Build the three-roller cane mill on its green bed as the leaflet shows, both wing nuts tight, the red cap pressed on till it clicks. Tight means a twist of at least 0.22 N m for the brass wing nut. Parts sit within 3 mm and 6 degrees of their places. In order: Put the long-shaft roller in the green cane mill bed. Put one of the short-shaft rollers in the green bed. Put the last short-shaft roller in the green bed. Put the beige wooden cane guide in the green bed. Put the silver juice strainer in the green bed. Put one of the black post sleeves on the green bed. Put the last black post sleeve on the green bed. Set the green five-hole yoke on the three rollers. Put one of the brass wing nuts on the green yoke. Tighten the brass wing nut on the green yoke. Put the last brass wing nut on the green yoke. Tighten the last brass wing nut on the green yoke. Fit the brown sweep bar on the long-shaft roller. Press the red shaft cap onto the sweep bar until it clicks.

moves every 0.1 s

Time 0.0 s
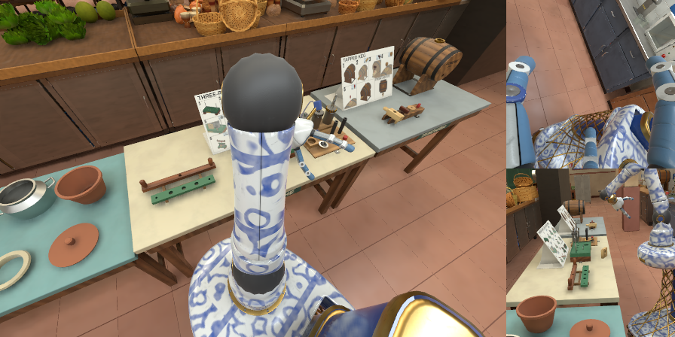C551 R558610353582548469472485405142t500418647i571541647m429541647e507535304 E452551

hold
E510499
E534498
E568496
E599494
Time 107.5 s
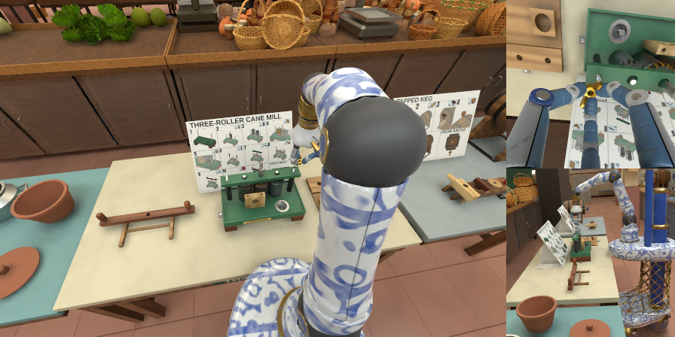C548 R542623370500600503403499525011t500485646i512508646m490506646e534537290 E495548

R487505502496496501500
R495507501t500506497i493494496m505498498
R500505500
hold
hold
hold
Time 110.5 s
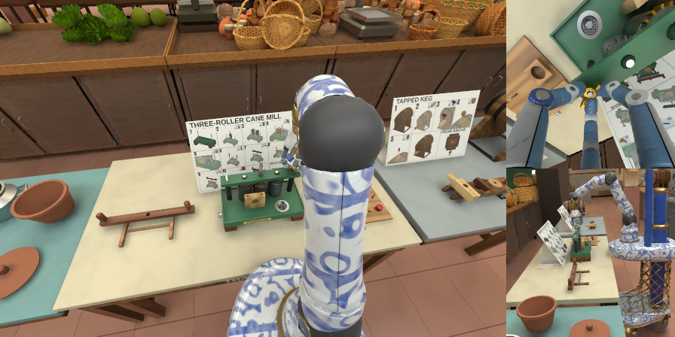C548 R538631370499600496446502584014t500484647i513508646m489507646e529540297 E495548

Rt500498500i502501500m498501500
Rt500498500i502501500m498501500
Rt500495500i506503500m494504500
Rt500490499i510505500m489506500
Rt500488499i511506500m488507500
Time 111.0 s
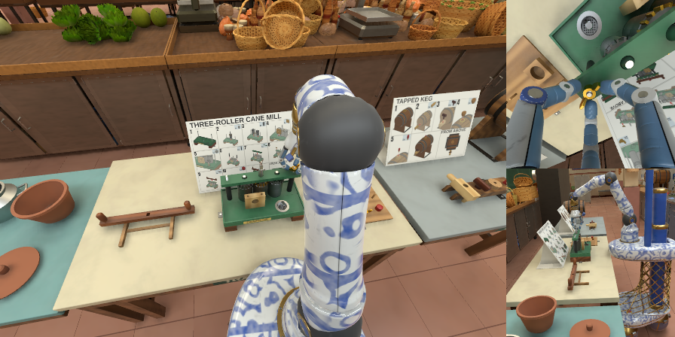C548 R538632370498600496446502584031t500475646i520512646m481512646e529540297 E495548

Rt500492500m491505500
hold
Ri502501500
hold
hold
R497499501502500499500
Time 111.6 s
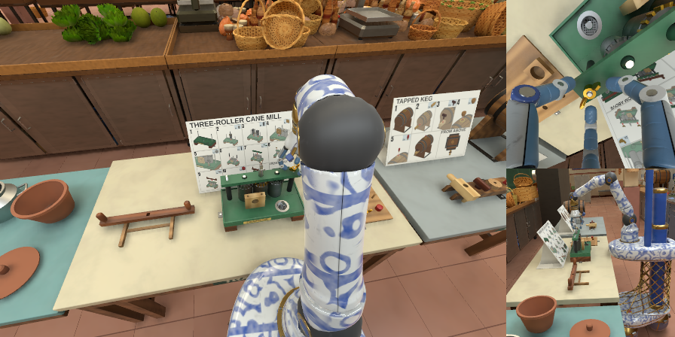C548 R538632370499600496446502584045t500469647i526516646m474516646e529540297 E495548

R493497502504500499500
R489497503
R486497505
R484498508501502500500
R484499509501504500500
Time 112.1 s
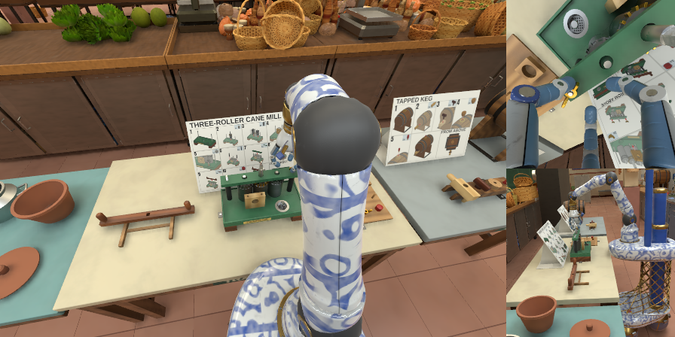C548 R532630373500600500448500585046t500468647i526516646m474516646e527540296 E495548

R489500513500504500500
R494501518500504500500
R503501520500504500500
R510500518500504500500t500504499
R516500513501504500500
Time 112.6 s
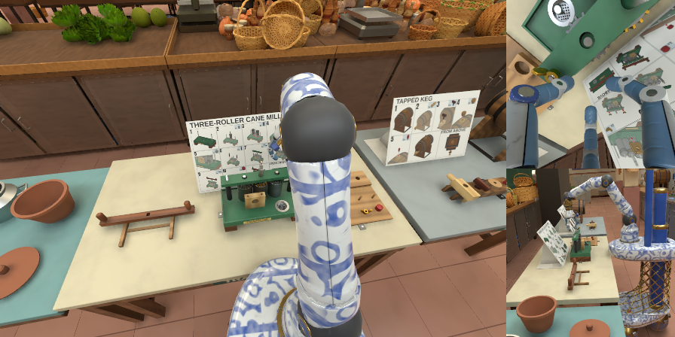C548 R532631381500600499454500589045t500469647i526516646m474516646e525544303 E495548

R520500506501504500500t500504499
R521500498501504500500
R518500491500504500500
R512500485500504500500t500498500
R506500481500504500500t500496501
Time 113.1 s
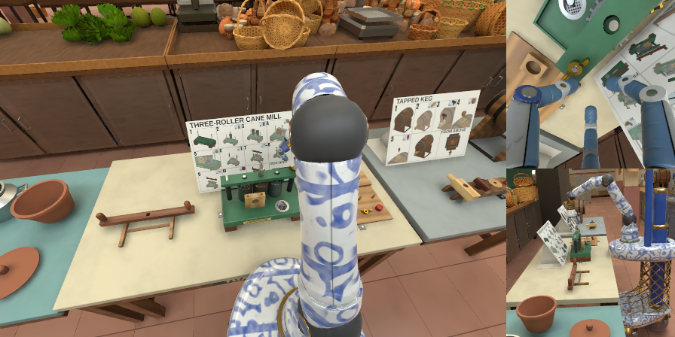C548 R540631378500600500462500592042t500474645i526516646m474516646e528543302 E495548

R498500481500504500500t500495501
R491500484500504500500t500494501
R485500490500504500500t500495501
R482500496499505500500t500496501
R482500504499505500500
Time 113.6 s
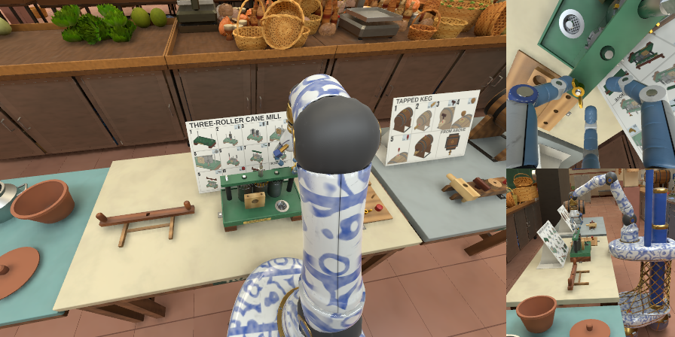C548 R535631372500600500468500595046t500467647i526516646m474516646e527540296 E495548

R485500512500504500500t500499501
R491500517500504500500t500501500
R498500519500504500500t500503500e491509516
R506500519501504500500t500505499
R512500516501504501500t500506499
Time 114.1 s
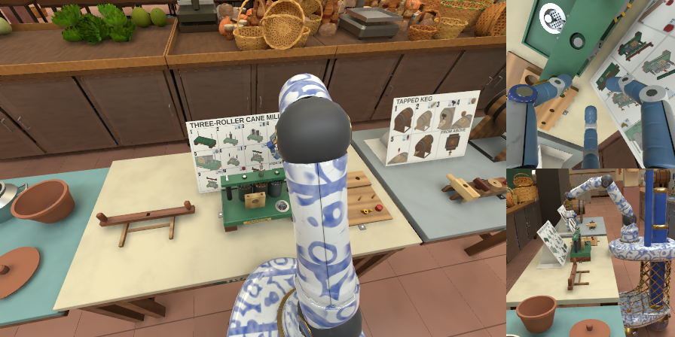C548 R533631381500600500476500597048t500465648i526516646m474516646e524544303 E495548

R519500509500505501500t500506499
R522501503500504500500t500505499
R520500495501504499500t500504499
R516500487501504500500
R510500482500504500500t500499500
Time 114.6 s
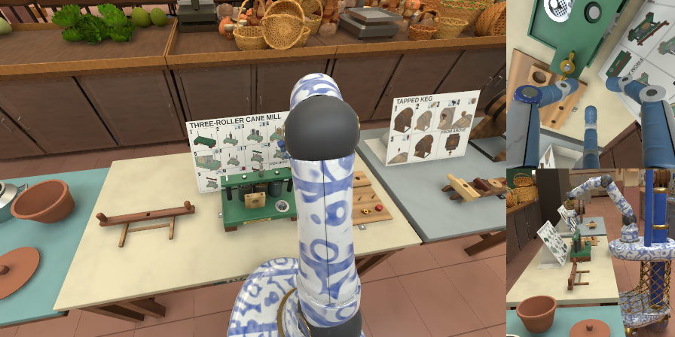C548 R542631380499600500484500599042t500474646i526516646m474516646e526544304 E495548

R503500481500504500500
R494500483500504500500t500495501
R488500485500504500500t500494501
R484500492500504500500t500494501
R481500500499504500500t500495501
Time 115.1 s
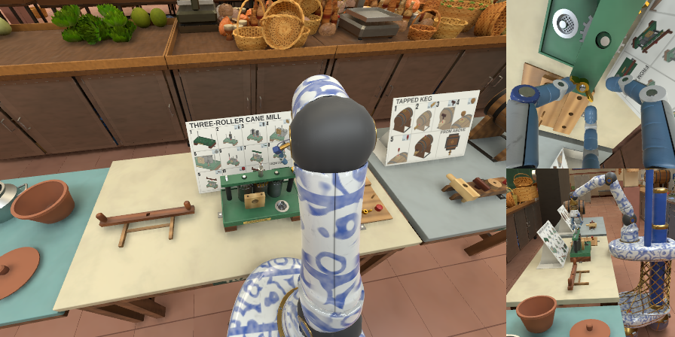C548 R537631373500600501492499600045t500469646i526516646m474516646e526540297 E495548

R482500508499504500500t500496501
R487500514500505500500
R494500518500505500500t500501500
R502500520500504500500t500503500
R510500518501504500500t500504499
